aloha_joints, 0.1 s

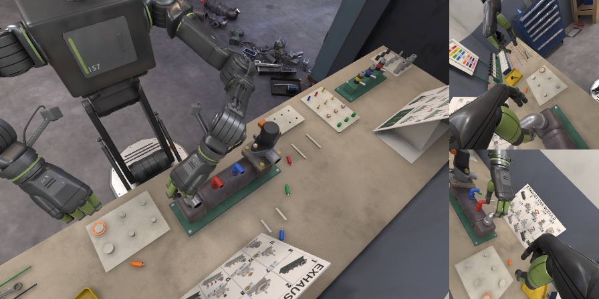R joints 110 64 -100 119 82 -61 34, 463 -213 275, 0 0 -100, 90 43 0, 12, tips 15 28 125, 15 66 126, 6 44 74, -10 40 66, -22 39 59. L joints 72 18 -58 75 89 -82 -40, 525 3 213, 0 1 -100, -1 100 1, 53, tips 15 -13 125, 23 -81 125, 6 -81 125, -10 -40 66, -21 -39 60. Torso joints 444. Base. Camera 772 -100 821, -40 35 -85, 58 81 6
[1.260, 0.315, -1.007, 1.311, 1.551, -1.423, -0.690, 0.56, 0.015, -0.013, 0.125, 0.023, -0.081, 0.125, 0.006, -0.081, 0.125, -0.010, -0.040, 0.066, -0.021, -0.039, 0.060, 1.922, 1.123, -1.744, 2.084, 1.427, -1.066, 0.591, 0.13, 0.015, 0.028, 0.125, 0.015, 0.066, 0.126, 0.006, 0.044, 0.074, -0.010, 0.040, 0.066, -0.022, 0.039, 0.059, 0.444, 0.000, 0.000, 0.000]

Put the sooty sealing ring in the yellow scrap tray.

[1.219, 0.309, -1.018, 1.287, 1.529, -1.389, -0.729, 0.56, 0.015, -0.013, 0.124, 0.023, -0.081, 0.125, 0.006, -0.081, 0.125, -0.010, -0.040, 0.067, -0.022, -0.039, 0.060, 1.922, 1.123, -1.744, 2.083, 1.427, -1.067, 0.591, 0.12, 0.015, 0.028, 0.125, 0.015, 0.065, 0.126, 0.006, 0.044, 0.073, -0.010, 0.040, 0.066, -0.021, 0.039, 0.059, 0.444, 0.000, 0.000, 0.000]
